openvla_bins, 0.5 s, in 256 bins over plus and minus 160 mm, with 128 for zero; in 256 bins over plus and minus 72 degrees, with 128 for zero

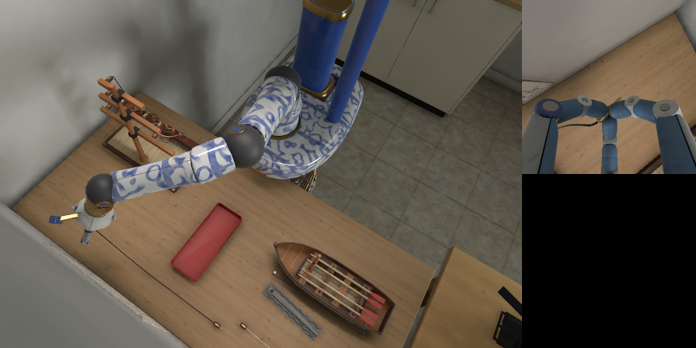R -472 144 1013, -48 43 76, 7 -85 52, 6, tips 0 -11 132, 8 5 132, -10 7 132. Base. Camera 1152, 6 -47 -88

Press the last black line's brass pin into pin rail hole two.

170 114 44 112 123 124 0 128 128 128 128 128 128 129 128 128 128 128 128
